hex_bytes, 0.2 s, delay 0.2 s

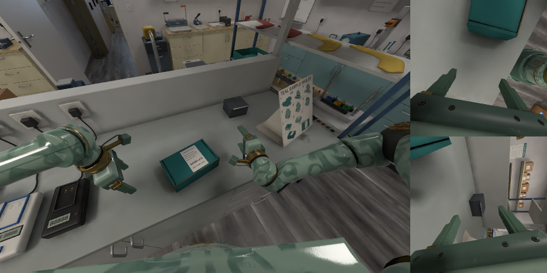R 150 436 379, -19 25 95, -16 -96 22, 80. L -258 433 197, 15 98 10, 56 0 -83, 90. Base. Head -5 49. Camera 575, 0 75 66, 100 0 0

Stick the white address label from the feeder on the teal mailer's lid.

done
